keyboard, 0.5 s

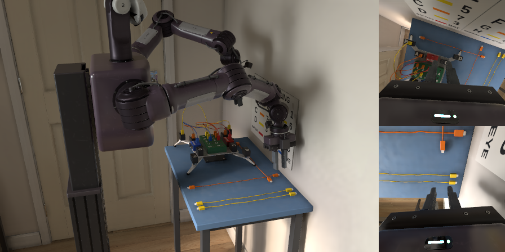R 332 676 1217, 6 98 -17, 94 0 34, 25. L 205 522 1512, 20 97 10, 44 0 -90, 19. Base. Camera 789, -1 38 92, 100 2 0

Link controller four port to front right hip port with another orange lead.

R> d1 f62 L> d10 f1 s4 i1 e6 l2
